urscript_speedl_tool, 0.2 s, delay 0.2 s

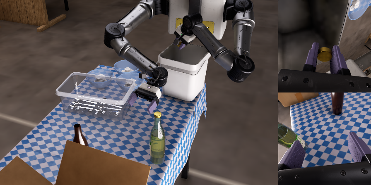R -17 873 1257, -53 41 -74, -81 0 58, 94. L 192 766 1663, -29 87 39, -66 -48 58, 27. Base. Camera 1058, -1 54 84, 100 3 0

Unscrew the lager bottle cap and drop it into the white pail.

speedl(in_tool([0.000, 0.000, 0.000, 0.00, 0.00, 0.00]), a=5) # right
rq_move(0) # right
speedl(in_tool([0.000, 0.000, 0.000, 0.00, 0.00, 0.00]), a=5) # left
rq_move(255) # left
set_base([0.000, 0.000, 0.00])
